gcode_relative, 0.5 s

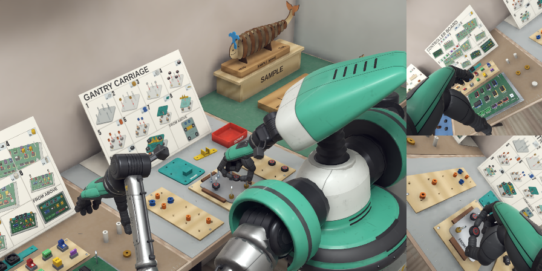R 430 -131 909, 0 -1 -100, 92 39 0, 10, tips 17 29 107, 18 65 108, 6 44 68, -10 41 60, -22 41 54. L 363 380 1115, 0 0 -100, -100 0 0, 96, tips 15 12 123, 21 -106 124, 4 -106 125, -13 -107 122, -28 -104 102. Base. Camera -592 1088 2065, 58 -61 -53, -73 -68 -1

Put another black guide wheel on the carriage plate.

T1 G91 G1 X1.2 Y14.1 Z-7.9 A0.0 B0.0 C0.0 S6.6
